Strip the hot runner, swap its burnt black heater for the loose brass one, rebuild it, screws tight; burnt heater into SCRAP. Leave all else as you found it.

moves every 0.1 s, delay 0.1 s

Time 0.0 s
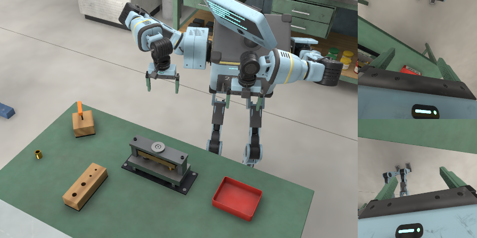C543 R484752561500600499401500513110e449699630 L566748527500600500599500488110e642706531

hold
R500497500 L500497500e499505497
R500489500e500491501 L500489500e497509494
R500481500499500500500e500484502 L500481500499500500500e495506494
R500476501e501479502 L500476501e494499496
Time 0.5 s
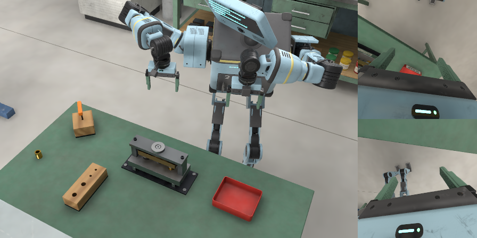C543 R484749561500600499401500513110e449698630 L566744527500600499599500488110e641708530

R500475501e502476501 L500475501e494495498
R500478500e502476500 L500478500e495494499
R500484499e501478499 L500484499e496494500
R500493499501500500500e500486498 L500494499501500500500e497501499
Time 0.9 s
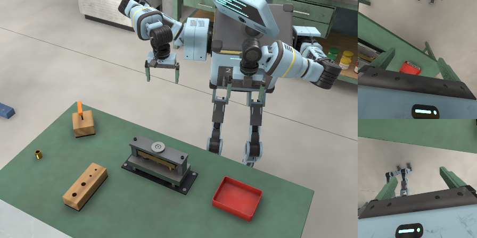C543 R484738561500600498401500513110e450687631 L566734527500600499599500488110e638706529

R500500500 Le499504499
Re500501499 Le499504499
L500499500
hold
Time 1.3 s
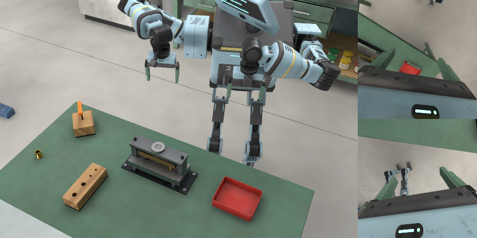C543 R484738561500600499401500513110e450684630 L566733527500600500599500488110e638707528

R500501500
B504499497
B512497490
B523495481
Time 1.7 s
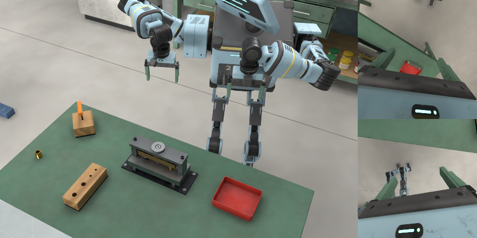C543 R484738561500600499401500514110e450684630 L565733526500600499599500487110e637707527

B534492473
B544489466
B551487459
B557486454
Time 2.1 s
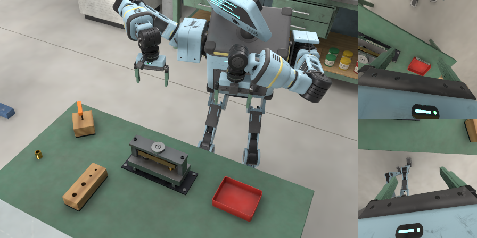C543 R471738554500600499403500523110e445684628 L549733513500600499598500478110e623707511

B560485452
B562484450
B562483450
B560484452
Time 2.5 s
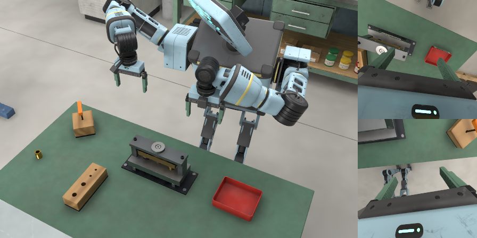C543 R450738547499600499407500537110e434684623 L520733494500600500593500464110e594707481

B555485455
B549487460
B542490466
B533492473
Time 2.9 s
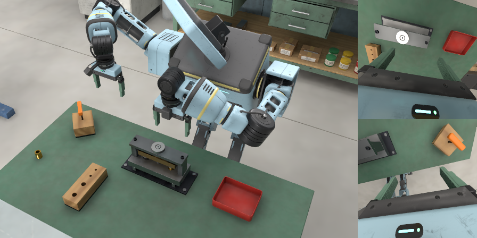C543 R429738543500600499413500549110e424684621 L492733481500600500587500452110e562707458

B523495481
B512498491
hold
hold
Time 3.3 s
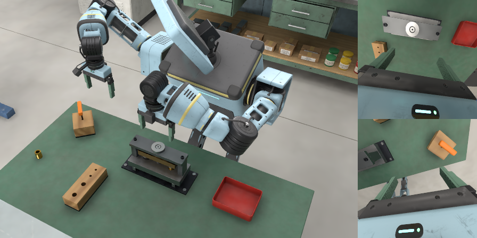C543 R421738542500600499415500553110e420684620 L481733477500600500585500447110e547707449

hold
hold
hold
hold
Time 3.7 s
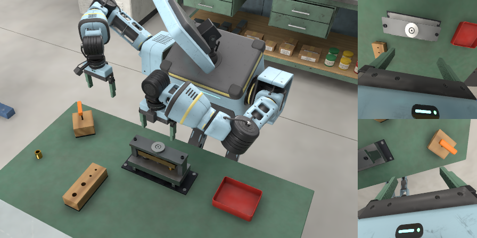C543 R422738543499600499415500553110e420684621 L482733478500600500585500447110e548707450

hold
hold
B497495495
B493487486
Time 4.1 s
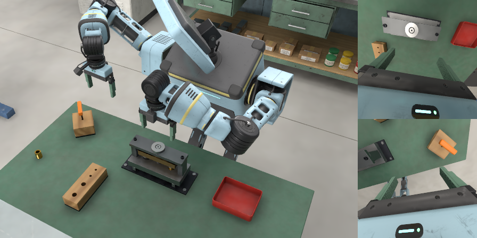C543 R422738543499600499415500553110e420684620 L482733478500600500585500447110e548707450

B491481479
B491479479
B493484484
B496493493
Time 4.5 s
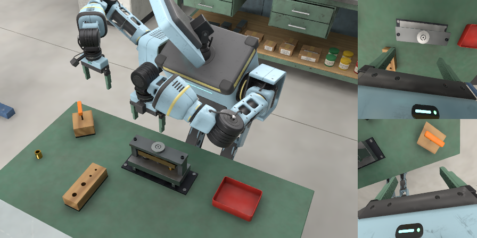C543 R416738558499600499419500558110e419684634 L472733490500600499582500442110e537707456

hold
hold
hold
hold
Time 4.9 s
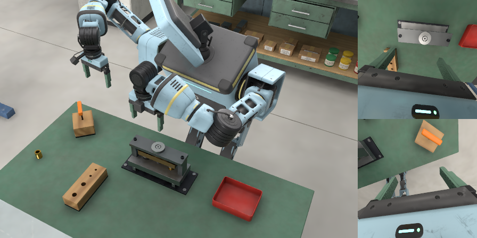C543 R416738559499600499419500558110e419684637 L472733490500600500582500442110e535707458

hold
hold
hold
hold
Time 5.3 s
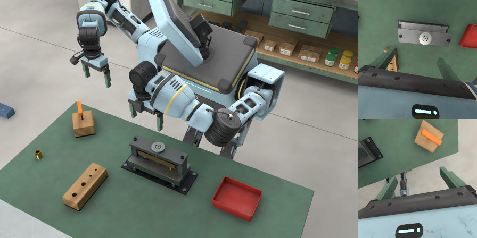C543 R416738559499600499419500558110e419684637 L472733491500600500581500442110e535707458

R498500501500501500500
R496500503499503500500
R493501505499505500500
R491501507499506500500
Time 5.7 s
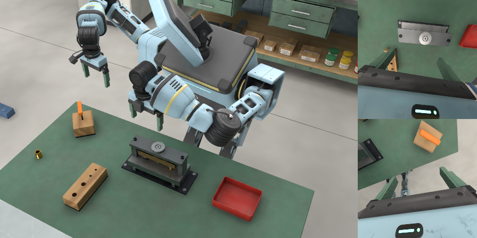C543 R415738560499600498421500561110e419685638 L472733491500600500581500442110e535707458

R489502508498507499500
R487503509497509499500
R485505511498511499500
R485506511498511499500
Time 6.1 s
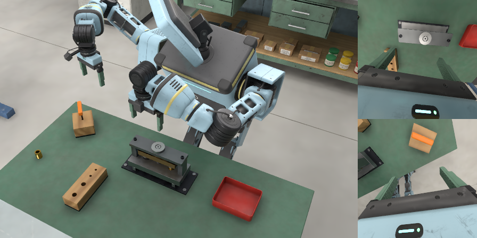C543 R409739564500600495429504570110e418691643 L472733491500600500581500442110e535707458

R485508510498511498500
R485510509498512498500e497523510
R486512508498512498500e495526507
R487514506499511497500e493528504
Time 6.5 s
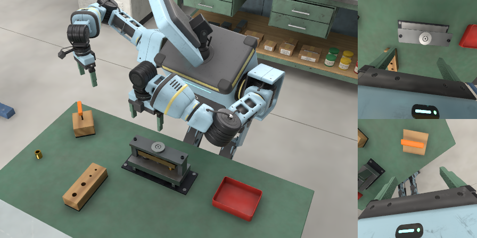C543 R403743569502600491443508582110e417700648 L472733491500600500581500442110e535707458

R488515503499510497500e492527500
R490516500500510497500e491528498
R491515496500509497500e489529493
R492515493501508498500e488526489
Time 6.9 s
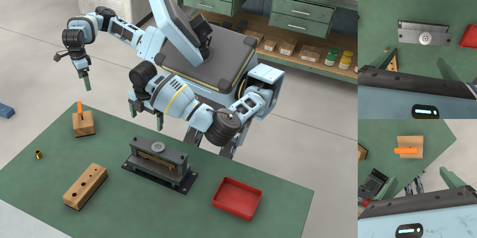C543 R398749570506599489457512590110e414713648 L472733491500600500581500442110e535707458

R494514491502507499500e488522487
R495513489502506499500e488518485
R496511487503505500500e489518483
R496509486503504501500e488515481
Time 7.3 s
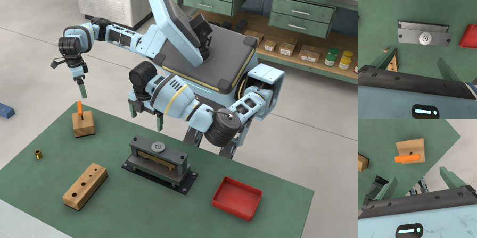C543 R395756566507599491467511594110e408723643 L472733491500600500581500442110e535707458

R497507486503503501500
R498505486503503502500
R498504487503502502500e492505483
R498502488503502503500e494495488
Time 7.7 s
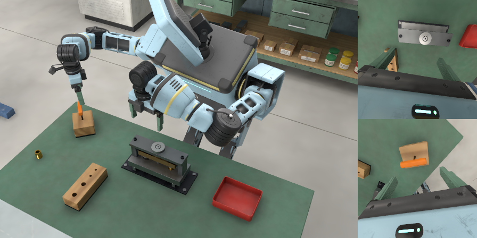C543 R394759559505600496472506596110e404730634 L472733491500600500581500442110e535707458

R498500490502502503500e495494489
R499500492502501502500e496498490
R499500494502501502500
R499500495501501502500
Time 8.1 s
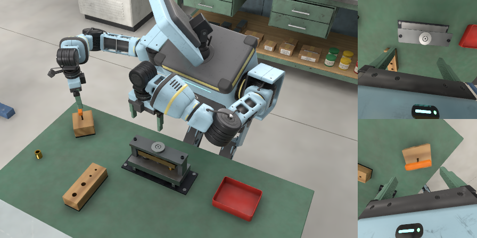C543 R393759555501600499474501597110e401728628 L472733491500600499581500442110e535707458

R500500497
hold
hold
hold
hold
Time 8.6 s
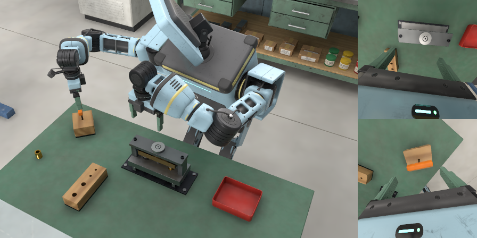C543 R393759554500600500474500597110e400729627 L472733491500600500581500442110e535707458

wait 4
R497508502500501500500
R495518504
R496528504500501500500
R498533502
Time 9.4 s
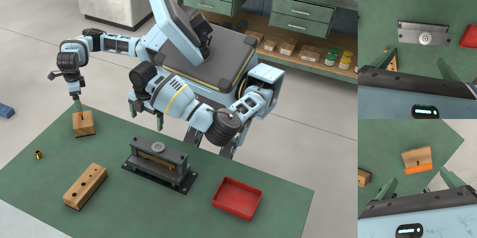C543 R391764555500600500475500597110e401729628 L472733491500600500581500442110e535707458

R499532501
R500528500
R500522500
R500515500
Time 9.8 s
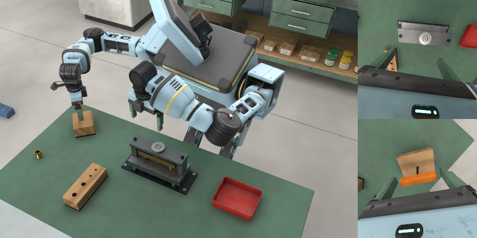C543 R391778556500600500476500597110e402731631 L472733491500600500581500442110e535707458

R500508500
hold
hold
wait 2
R500499500500500500468
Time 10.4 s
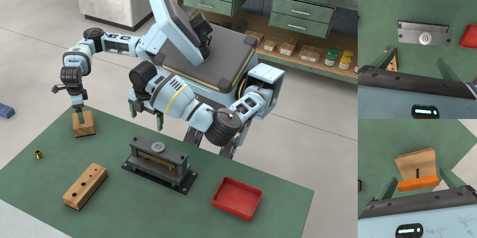C543 R391781556500600500476500597110e403731632 L472733491500600500581500442110e535707458

hold
hold
hold
hold
